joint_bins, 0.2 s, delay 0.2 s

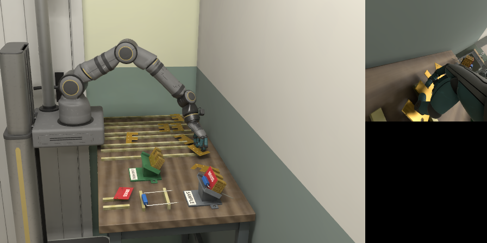R joints 10 49 0 85 126 -40 -79, 560 -180 874, -3 0 -100, 33 -94 -1, 9, tips 15 25 91, 15 56 92, 6 36 55. Torso joints 592. Base. Camera 157 -1789 1626, 19 92 -36, 98 -19 3

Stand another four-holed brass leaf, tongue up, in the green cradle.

128 127 128 128 128 128 128 0 128 128 128 128 128 128 128 128 128 128 128 128 128
